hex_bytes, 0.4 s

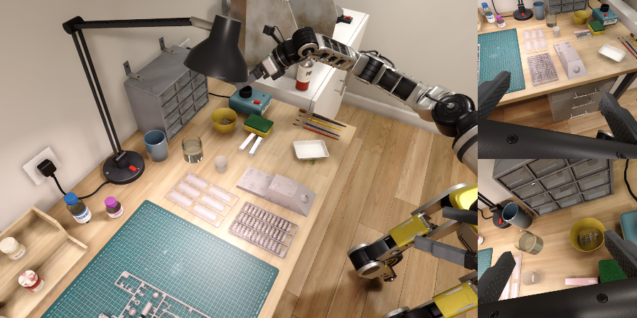R 30 579 820, -74 67 12, 37 26 89, 110. L 355 497 269, -62 50 60, 76 21 61, 110. Camera 819, 1 76 65, 100 -1 0

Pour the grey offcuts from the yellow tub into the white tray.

695948C395777E47FD000800800800800800800000
